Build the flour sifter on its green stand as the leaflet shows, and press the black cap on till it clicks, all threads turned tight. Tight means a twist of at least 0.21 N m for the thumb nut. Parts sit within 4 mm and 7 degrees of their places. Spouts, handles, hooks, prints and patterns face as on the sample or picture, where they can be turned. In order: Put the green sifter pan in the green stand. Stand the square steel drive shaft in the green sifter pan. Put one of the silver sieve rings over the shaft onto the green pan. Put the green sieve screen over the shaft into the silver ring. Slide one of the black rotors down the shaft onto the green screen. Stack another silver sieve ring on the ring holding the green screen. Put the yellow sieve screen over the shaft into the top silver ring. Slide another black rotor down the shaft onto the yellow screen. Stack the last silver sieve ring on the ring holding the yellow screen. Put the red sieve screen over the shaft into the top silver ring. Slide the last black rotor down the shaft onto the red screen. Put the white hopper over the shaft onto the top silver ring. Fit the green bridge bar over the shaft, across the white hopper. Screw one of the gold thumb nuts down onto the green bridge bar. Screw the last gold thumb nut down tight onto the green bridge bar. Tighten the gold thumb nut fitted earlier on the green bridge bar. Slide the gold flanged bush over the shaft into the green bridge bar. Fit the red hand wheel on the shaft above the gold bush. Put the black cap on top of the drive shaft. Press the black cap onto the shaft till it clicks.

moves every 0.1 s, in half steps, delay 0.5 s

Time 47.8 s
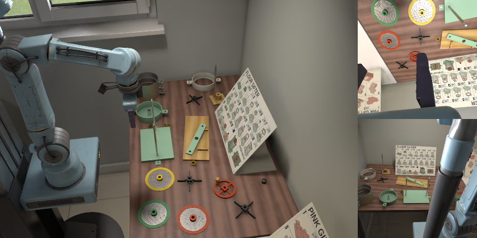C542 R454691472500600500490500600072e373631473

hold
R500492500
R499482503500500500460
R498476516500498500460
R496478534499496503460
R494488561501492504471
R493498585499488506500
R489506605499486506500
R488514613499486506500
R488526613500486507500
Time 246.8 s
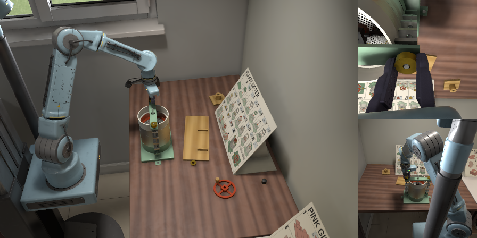C542 R463739550500600501487499599025e394651529

R506500491500610500500
R503500491500610500500e486546552
R501500490500610500500e485552555
R499500491500612500500e488556551
R496500491500610500500e490558547
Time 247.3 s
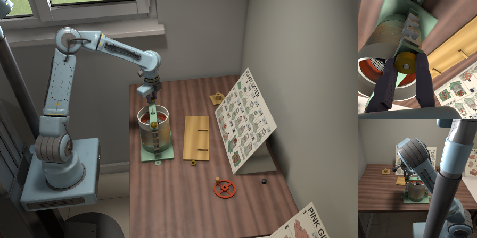C542 R466739549500600501580500560025e390659542

R495500492500610500500
R493500493500608500500
R492500495500610500500
R491500497500612500500
R490500499500612500500
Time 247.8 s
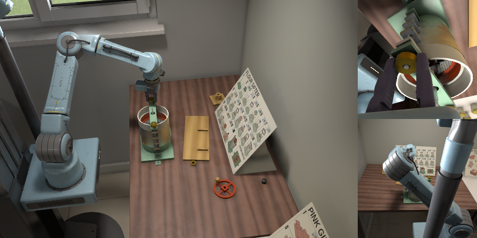C542 R466739546500600501592501460025e386673555

R490500499500612500500
R491500501500598500500
R491500504500582500500
R496502505500552500500
R499502503
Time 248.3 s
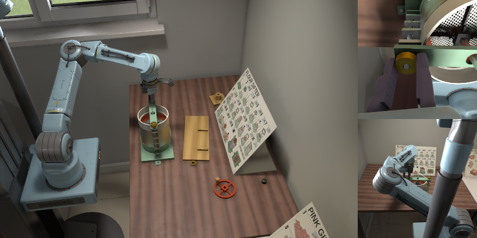C542 R463739544500600501512501401025e384690566

hold
hold
R501502502501500502510
hold
hold
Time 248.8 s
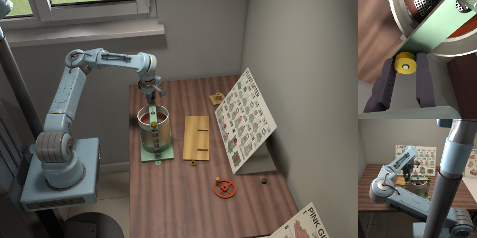C542 R461739545501600501445501417027e385701571

hold
R500500500
R499490498
R499476498
R501454497500498500500
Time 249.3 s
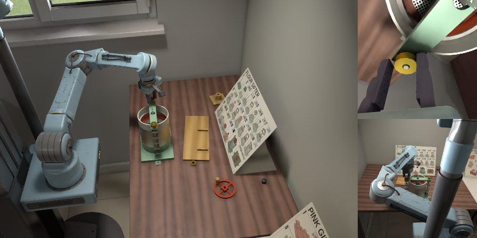C542 R461739545500600501444501417036e385701571

R504446495500492500500
R506458487500480500500
R508476476498466501500
R510490460498450501500
R513496446500432500500
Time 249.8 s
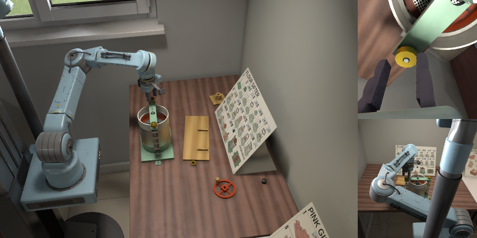C542 R461734545500600501444501417036e384697569

R514498436500418500500
R518498429500406500500
R518500424500402500500
R519498423500400500500
R519498426500402500500
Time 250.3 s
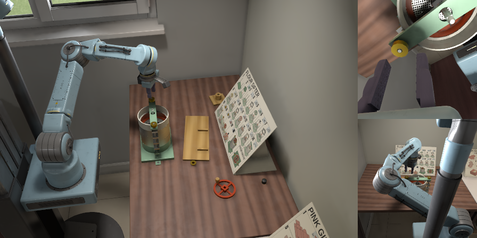C542 R463727536500600501480501402036e386683562

R517498431500408500500
R513498444500422500500
R511504455500438500500
R507520467500456500500
R505536478500472500500
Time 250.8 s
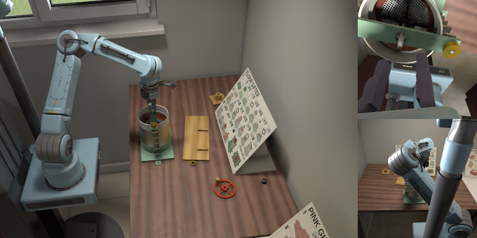C542 R468727516500600501566501425036e393660542

R502548492
R499546498499498498500
R496534501
R496518501500500500463
R498508501
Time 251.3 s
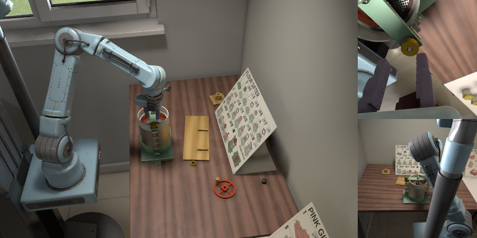C542 R471731504500600501595501470036e399652528

R498502501
hold
hold
hold
hold
